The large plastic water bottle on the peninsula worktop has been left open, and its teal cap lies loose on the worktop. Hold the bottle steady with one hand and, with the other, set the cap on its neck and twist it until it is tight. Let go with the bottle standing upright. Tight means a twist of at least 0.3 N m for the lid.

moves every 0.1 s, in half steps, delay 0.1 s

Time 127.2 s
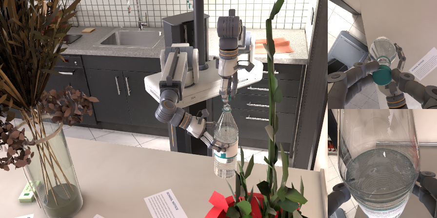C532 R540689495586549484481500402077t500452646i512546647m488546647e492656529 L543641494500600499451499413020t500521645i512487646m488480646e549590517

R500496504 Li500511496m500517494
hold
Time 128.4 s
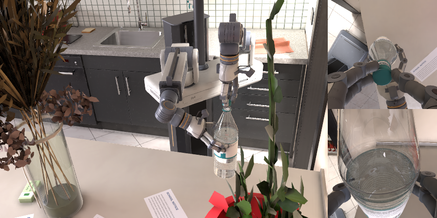C532 R540689495586549484481500402077t500452646i512546646m488546647e492656530 L543647494500600500451500413020t500521645i512487646m488480646e550595517

L500514504
L500508502
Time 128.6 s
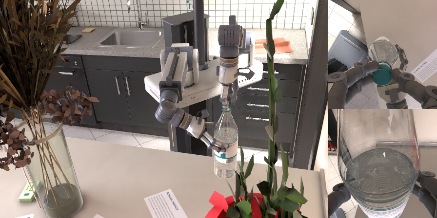C532 R540689495586549484481500402077t500451646i512546646m488546647e492656530 L543648494500600500451500413020t500521645i512487646m488480646e550596517

L500504502
hold
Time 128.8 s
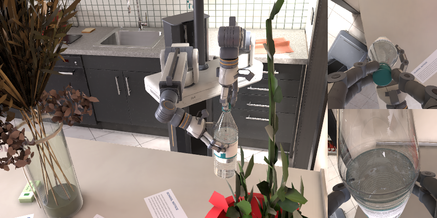C532 R540689495586549484481500402077t500451646i512546646m488546647e492656530 L543649494500600500451500413020t500521645i512487646m488480646e550597517

hold
L502502502500524500500
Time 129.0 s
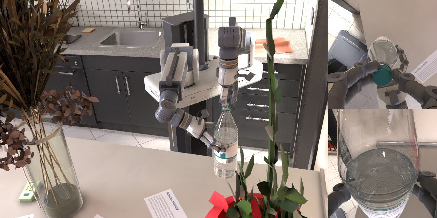C532 R540689495586549484481500402077t500451646i512546646m488546647e492656530 L543649494500600500451500413020t500521645i512487646m488480646e550597517

L500502502500550500500t500485494i500509497m500515494
L500500502500574500500t500486495i500508498m500514495
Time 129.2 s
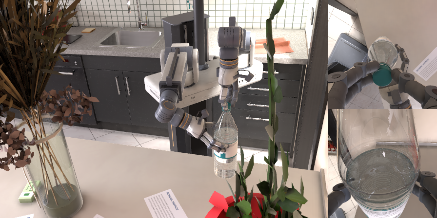C532 R540689495586549484481500402077t500451646i512546646m488546647e492656530 L543649494500600500436500423020t500521645i512488646m488480646e549597517

L498500502500590502500i500507498
L498502502500598502500t500487496i500506498m500513496
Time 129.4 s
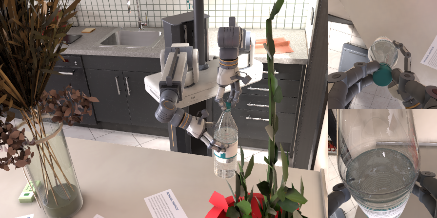C532 R540689495586549484481500402077t500451646i512546646m488546647e492656530 L543649494500600500415500448020t500521645i512487646m488481646e549597516

L498502502500602500500m500512496
L496500502500602500500
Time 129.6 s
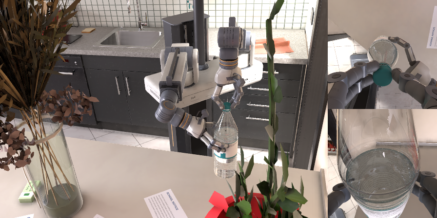C532 R540689495586549484481500402077t500451646i512546646m488546647e492656530 L542649493500600500401500483021t500522645i512488646m488481646e549597516

L496502504500602502500
L496502506500602502500
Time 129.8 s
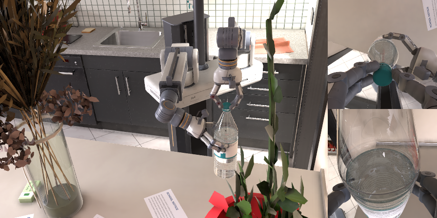C532 R540689495586549484481500402077t500451646i512545646m488546647e492656530 L542649493500600500402500521021t500522645i512488646m488481646e549597516

L498500506500602500500
L498500506500602500500
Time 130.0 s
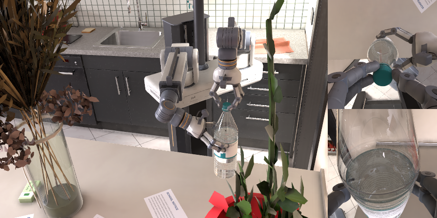C532 R540689495586549484481500402077t500451646i512545646m488546647e492656530 L542649494500600500417500555021t500522645i512488646m488481646e548597516

L498502506500602502500
L498502508500600502500
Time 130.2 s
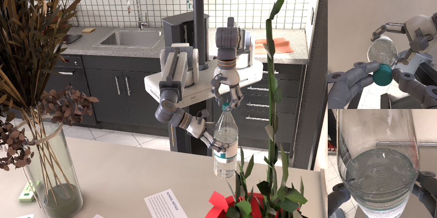C532 R540689495586549484481500402077t500451646i512545646m488546647e492656530 L541649494500600500443500582020t500522645i512488646m488481646e548597517

L500500508500600500500
L502500508500602500500
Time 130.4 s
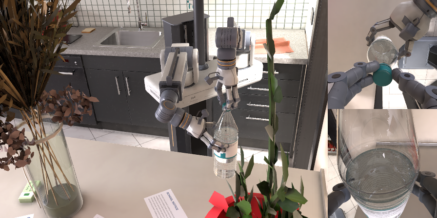C532 R540689495586549484481500402077t500451646i512545646m488546647e492656530 L541649494500600500477500597020t500522645i512488646m488481646e548597517

L502500508502600500500
L502500508502592500500
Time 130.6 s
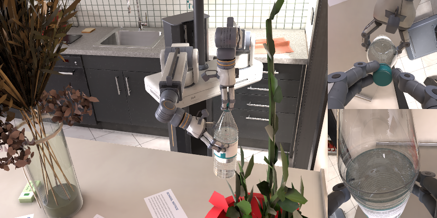C532 R540689495586549484481500402077t500451646i512545646m488546647e492656530 L541649495500600500514500599020t500522645i512488646m488481646e548597517

L502500506500584500500
L504500506500572500500
